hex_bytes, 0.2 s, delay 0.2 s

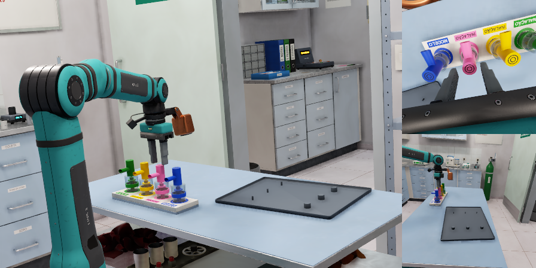R -167 384 1770, 0 100 1, -71 0 71, 42. Camera 530, -1 17 98, 100 8 0

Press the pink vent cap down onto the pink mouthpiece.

8017FD84F8008008009EA
